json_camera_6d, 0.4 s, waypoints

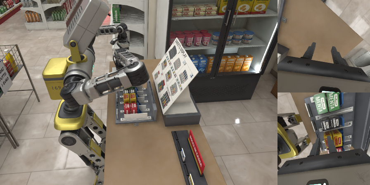R -92 -36 1188, 1 79 61, 100 -6 7, 24. L -112 -265 1485, 1 80 61, -45 -54 71, 53. Base. Camera 844, -1 -79 -61
{"right": {"position": [-0.092, -0.036, 1.188], "rotation": [-0.092, -0.611, 0.787, 0.996, -0.062, 0.068], "gripper": 0.024}, "left": {"position": [-0.112, -0.265, 1.485], "rotation": [-0.892, 0.280, -0.355, -0.452, -0.538, 0.712], "gripper": 0.053}, "base": [0.000, 0.000, 0.000]}

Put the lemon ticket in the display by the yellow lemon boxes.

{"right": {"position": [-0.018, 0.048, 1.098], "rotation": [-0.092, -0.606, 0.790, 0.996, -0.067, 0.065], "gripper": 0.024}, "left": {"position": [-0.112, -0.265, 1.485], "rotation": [-0.892, 0.280, -0.355, -0.452, -0.539, 0.711], "gripper": 0.053}, "base": [0.000, 0.000, 0.000]}
